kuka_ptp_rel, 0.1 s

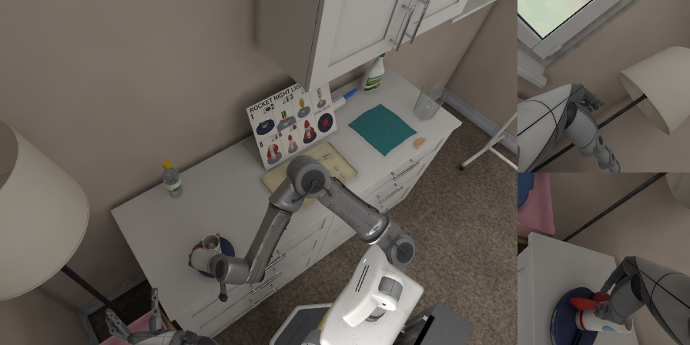R joints 132 18 -105 112 74 -68 93, 543 159 129, 22 -35 -91, 90 44 5, 11, tips 15 31 134, 17 71 136, 6 46 80, -11 43 71. L joints 13 126 -33 143 -14 -65 -135, 545 407 320, 94 -35 5, -34 -94 -3, 104, tips 9 10 133, 25 -112 135, 7 -113 135, -11 -113 131. Torso joints 557. Base. Camera 139 393 1333, 35 -43 -83, -76 -65 2

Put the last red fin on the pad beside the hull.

R: PTP_REL {A1 1.02, A2 1.98, A3 0.42, A4 0.89, A5 0.91, A6 0.49, A7 -0.07}
R: GRIP(11.1)
